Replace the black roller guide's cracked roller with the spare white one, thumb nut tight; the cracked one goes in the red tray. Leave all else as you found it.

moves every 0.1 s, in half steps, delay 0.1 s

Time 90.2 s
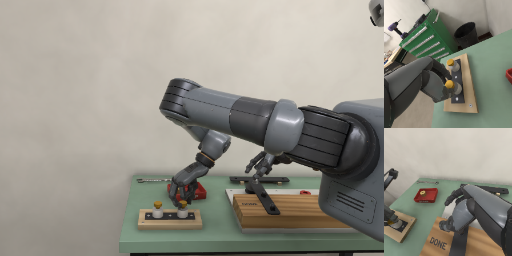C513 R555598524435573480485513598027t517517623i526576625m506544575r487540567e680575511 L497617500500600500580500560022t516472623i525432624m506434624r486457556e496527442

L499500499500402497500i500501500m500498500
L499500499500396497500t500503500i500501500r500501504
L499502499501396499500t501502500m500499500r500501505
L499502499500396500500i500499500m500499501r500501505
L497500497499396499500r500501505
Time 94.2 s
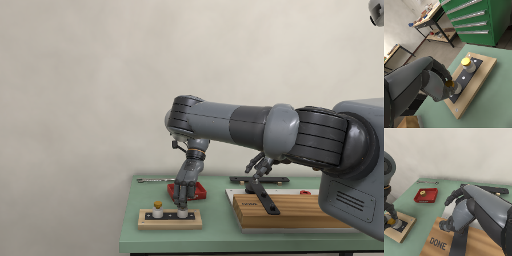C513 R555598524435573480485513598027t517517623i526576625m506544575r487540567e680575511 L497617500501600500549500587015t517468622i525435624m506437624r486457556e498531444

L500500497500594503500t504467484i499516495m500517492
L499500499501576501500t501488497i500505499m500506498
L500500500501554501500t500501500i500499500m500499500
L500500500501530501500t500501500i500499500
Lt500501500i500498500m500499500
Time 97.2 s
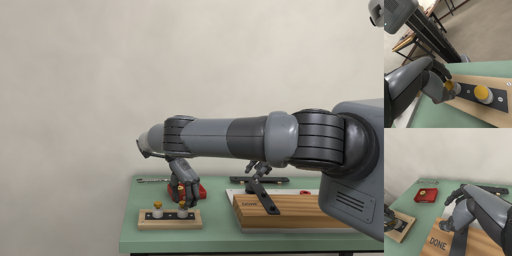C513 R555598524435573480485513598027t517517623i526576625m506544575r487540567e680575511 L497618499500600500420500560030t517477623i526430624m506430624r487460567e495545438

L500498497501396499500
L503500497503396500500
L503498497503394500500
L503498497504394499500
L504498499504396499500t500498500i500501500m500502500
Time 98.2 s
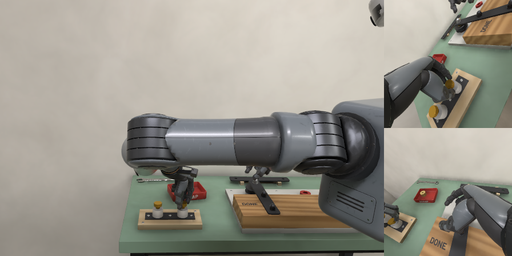C513 R555598524435573480485513598027t517517623i526576625m506544575r487540567e680575511 L497618499499600500472500404023t517473623i526431624m506434624r487460567e484533397

L500500500500520500500t500497500m500499500
L499502499500548500500t501491497i500505499m500504498r500500499
L499500499500568500500t503469487i499516495m500515493r500500497
L500500500499586501500t507454473i498526491m500525487
L501500501499600501500t508452469i498527489m500528484r500500497
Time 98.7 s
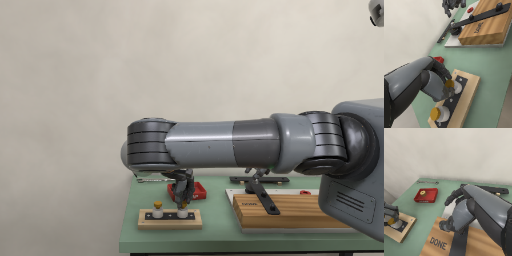C513 R555598524435573480485513598027t517517623i526576625m506544575r487540567e680575511 L497618499500600500440500420016t517467622i525433624m506436624r487460565e484541401

L503500500499604501500i498528489r500500497
L503500500499606501500r500500497
L503500497499606501500t508454470i498527489m500526485r500500497
L503500497499606504500t507457474i498524491m500524487r500500497
L503502497499606504500t506461479i498520493m500520490
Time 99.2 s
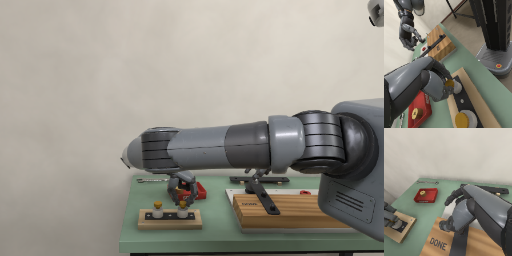C513 R555598524435573480485513598027t517517623i526576625m506544575r487540567e680575511 L496618500501600501400501496014t516467622i525434624m506437623r487460561e488547421

L503502497499606504500t506466483i499517494m500518492r500499497
L503502497499606504500t505469486i499515495m500516493
L501502496499606504500t505472488i499514496m500515493
L500502497500606506500t504474489i499512496m500514494r500499499e523464542
L500502497500608506500t503475491i499511497m500512495
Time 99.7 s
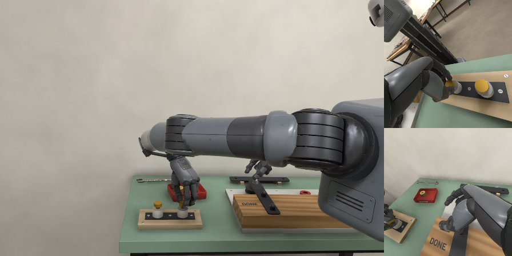C513 R555598524435573480485513598027t517517623i526576625m506544575r487540567e680575511 L497618500502600501443500582015t517468622i525434624m506438624r487459557e498544442

L499502496500606506500r500499499
L497502497499606504500t503471488i499514496m500514494
L499502499499606504500t503470487
L497502500500604503500m500515493
L497502500501600501500t504468485i499515495m500516492
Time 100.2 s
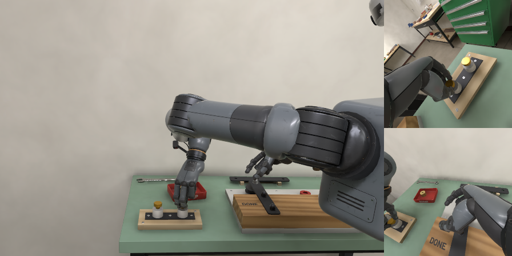C513 R556598524435573480485513598027t517517623i526576625m506544575r487540567e680575511 L497618500500600500549500587016t517468623i525434624m506438624r486457556e498530444

L497502500501592501500t503475490i499512496m500512494
L497502500500576503500t501491498i500504499m500504499
L497502500499552501500t500501500i500499500m500499500
L496502501500514500500t500501500i500499500m500499500
L497502503501478499500t500501500i500498500m500498500
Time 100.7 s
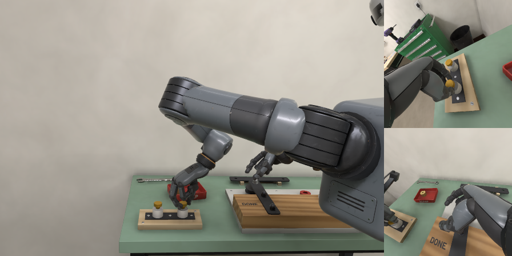C513 R555598523435573480485513598027t517517623i526576625m506544575r487540567e680575511 L497618499500600499593500537019t517470623i525433624m506437624r486457556e495523438

L497502503501450499500t500501500i500497500m500498500
L499502501500432500500t501502499i500496500m500496500
L499500501500414500500t501502499i500498500
L497500500500400497500i500501500
L499500499500396497500t500503500m500498500r500501504
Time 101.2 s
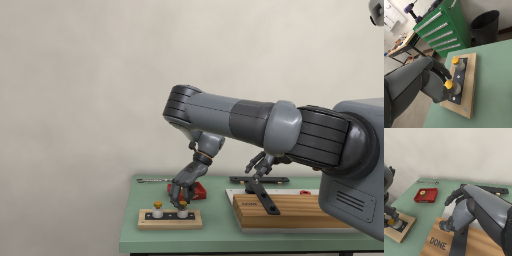C513 R555598524435573480485513598027t517517623i526576625m506544575r487540567e680575511 L497618500500600500563500577025t517473623i526429624m506433624r486457556e498529444

L499500499501396499500t500502501i500501500r500501505
L499500499501396499500r500500506
L497500497500396497500t500501501i500499501r500501506
L497500497501396499500r500501505
L499500496500394500500r500501504
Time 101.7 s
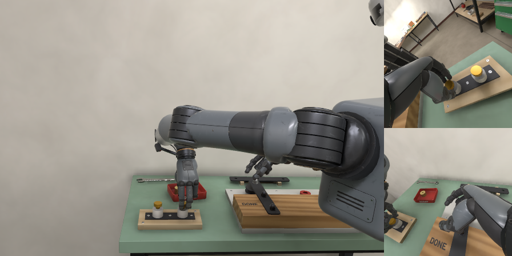C513 R555598524435573480485513598027t517517623i526576625m506544575r487540567e680575511 L497618500500600500459500591029t517476623i526430625m506431624r487459564e498543443

L500500497501396499500
L499500499501396499500
L499498499501396499500
L500498497501396499500e460498407
L501498496501394499500
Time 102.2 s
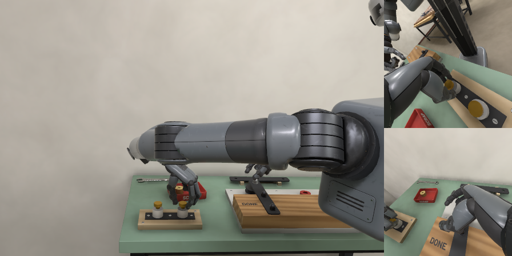C513 R555598524435573480485513598027t517517623i526576625m506544575r487540567e680575511 L497618499500600499403500524029t517476624i526430625m506431624r487459566e491546429

L503500497504396499500
L503498500504396499500
L504498499503396500500t500497500i500504500m500502501
L504498499503400500500t500495500i499506500m500504501
L506498500503408500500i499506499m500504500
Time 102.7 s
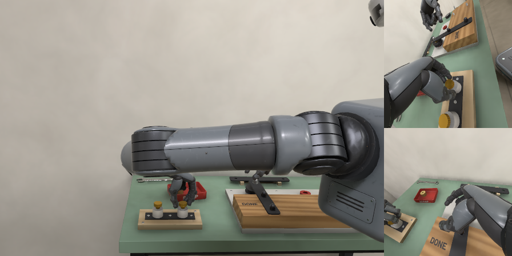C513 R555598524435573480485513598027t517517623i526576625m506544575r487540567e680575511 L497618499500600499428499431028t517476624i526430625m506431624r487459566e484542403

L504498501503426500500t500496500i500501499m500505500
L503500500503446500500t500496499i500505499m500503499
L501500499501472499500t502477492i499514496m500511495r500500498
L501500499501492499500t506458478i498525491m500520489r500500497
Lt508453472i498528488m500524487
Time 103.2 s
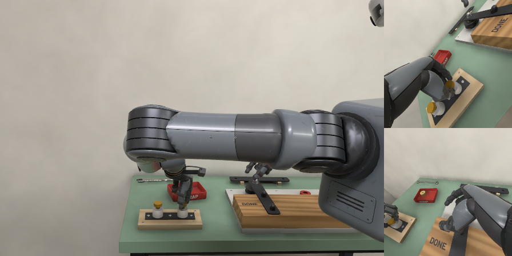C513 R555598524435573480485513598027t517517623i526576625m506544575r487540567e680575511 L497618499500600500481500402017t516469623i525435625m506436624r487459566e484532397

Lt507460478i498524490m500520490r500500497
Lt506466484i498521492m500517492r500500497
Lt505473488i499517494m500514494
L501498501t504478491i499514495m500511495r500500497
Lt503483494i499511497m500508497
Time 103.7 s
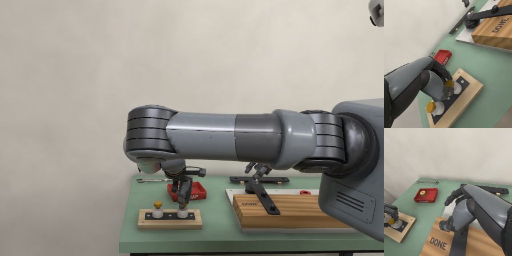C513 R555598524435573480485513598027t517517623i526576625m506544575r487540567e680575511 L497618499500600500481500402016t516469623i525436625m506437624r487459561e484532397

Lt503486496i499509498m500506498r500499497
Lt503487496r500499497
Lt503486496i499510497
L501498499t503484495r500499498
L501498499500508500500t503480493i499512496m500508496
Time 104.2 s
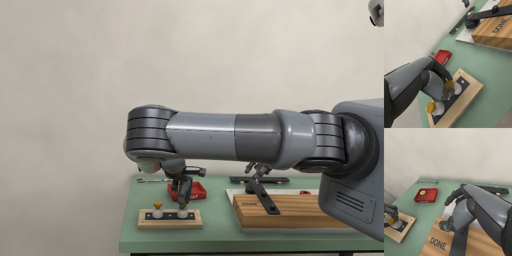C513 R555598524435573480485513598027t517517623i526576625m506544575r487540567e680575511 L497618499500600500481500402017t517470623i525436625m506437624r487458557e484532397

L501498499499522501500t504477492i499513496m500510496
L501498499499540501500t504475491i499514495
L501498499500558500500i499515495m500511496
L501498499500576500500t504471488i499517494m500512494
L499500499499594501500t505469487i499518493m500513494
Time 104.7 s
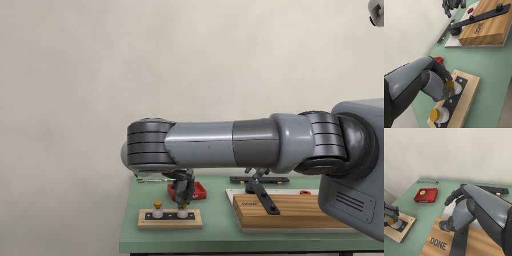C513 R555598524435573480485513598027t517517623i526576625m506544575r487540567e680575511 L497618499500600500440500420016t517469623i525436625m506437624r486458556e484540400

L500500500500602503500t505469486m500514493
L500500500500604503500t504471487i499517493m500513494
L500500500500606503500t504473489i499516494m500511495
L500500500499606504500t504475490i499515495m500510496
L500500500499606504500
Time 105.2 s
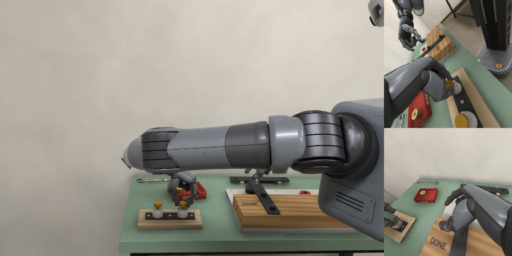C513 R555598524435573480485513598027t517517623i526576625m506544575r487540567e680575511 L497618499501600501400501507016t517469623i525436624m506437624r486458556e489547424

L500500500499606504500t503476491
L501500499499606504500t503477491i499514495m500509496
L501500499499606504500
L500502500497606506500t502478492i499513496m500508497
L500500500500606506500t502475491i499514496e519464535
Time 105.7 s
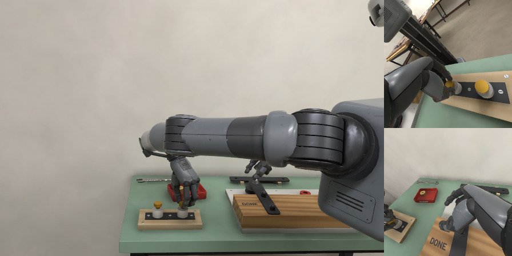C513 R555598524435573480485513598027t517517623i526576625m506544575r487540567e680575511 L497618500502600501444500583016t518470623i525436624m506438623r486458556e497544441

L500500500500606506500t502472489i499516495m500510496
L500502500499606504500i499517494
L500502500500606503500t502474490i499516495
L500500500501606504500t502476491i499515495m500509496
L500500500501606504500
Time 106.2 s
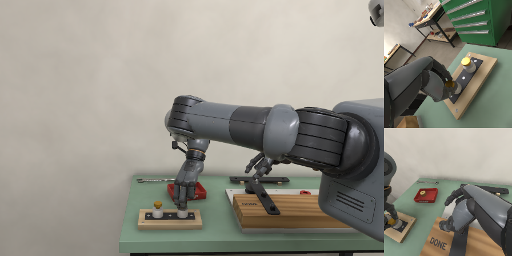C513 R555598524435573480485513598027t517517623i526576625m506544575r487540567e680575511 L497618500501600500539500592016t518469623i525436625m506438624r486458556e499534446

L500500500500600503500t502478492i499514495m500508497
L500500500501586501500t501489497i499507498m500504499
L500500500501566501500t501500500i500500501m500501500
L501500501500534500500t500501500i500499500m500499500
L501502501500494500500t500501500i500499500m500498500
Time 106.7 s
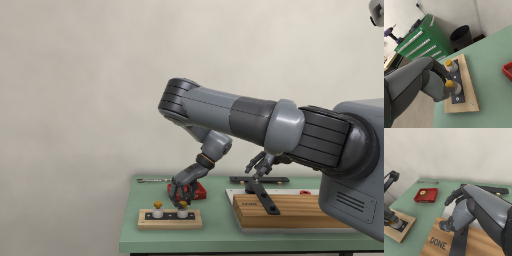C513 R555597523435573480485513598027t517517623i526576625m506544575r487540567e680575511 L497618500500600500593500537019t518471623i525434626m506436624r486458556e495524438

L499502501500462500500t499502499i500498499
L499502501501440499500t500502500i500498500m500498500
L500500500501438499500t500505500i500496500m500495500r500501504
L500500500500450500500m500494500r500502506
L499500499500460500500t499503501r500503507
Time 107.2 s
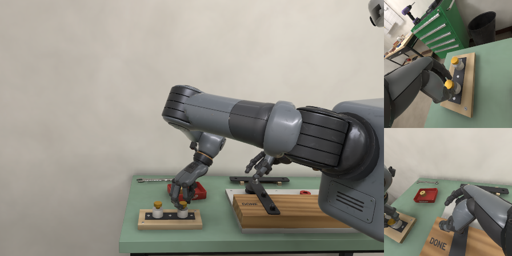C513 R555598524435573480485513598027t517517623i526576625m506544575r487540567e680575511 L497618500500600500569500572026t518475623i526431625m506432624r487458558e497528442

L500498500500464500500m500499500r500501506
L500500500499466499500r500500505
L500500500500466497500
L499500499501448499500
L499500499500420500500
